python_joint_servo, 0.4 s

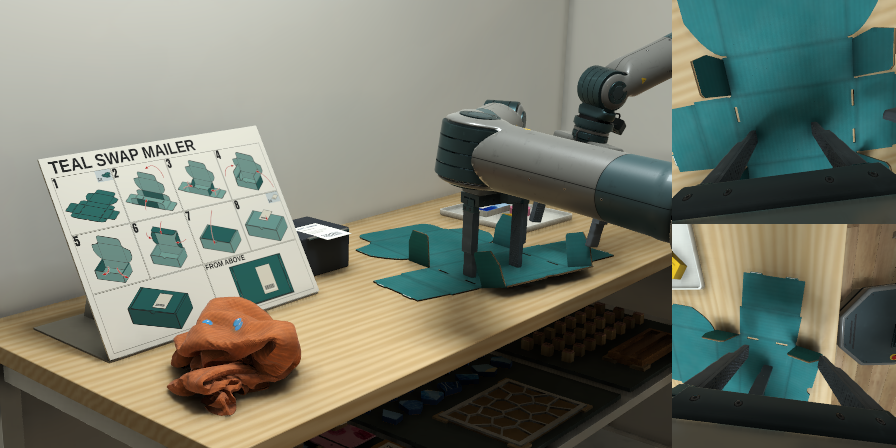R joints 125 41 -125 117 -75 60 -8, 563 -185 73, 15 14 -98, -96 26 -11, 127. L joints 96 5 -94 77 -84 87 -124, 637 -67 15, 1 0 -100, -27 -96 0, 99. Torso joints 529. Base. Camera -262 1480 554, 61 -75 -26, -77 -63 1
right.servo_j([2.188, 0.708, -2.173, 2.040, -1.309, 1.040, -0.144])
right.gripper.move(0.127)
left.servo_j([1.668, 0.084, -1.645, 1.337, -1.468, 1.524, -2.170])
left.gripper.move(0.099)
torso.move(0.529)
base.move(0.000, 0.000, 0.000)

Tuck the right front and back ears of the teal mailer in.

right.servo_j([2.148, 0.685, -2.162, 1.850, -1.253, 1.075, -0.310])
right.gripper.move(0.126)
left.servo_j([1.638, 0.083, -1.661, 1.334, -1.484, 1.498, -2.173])
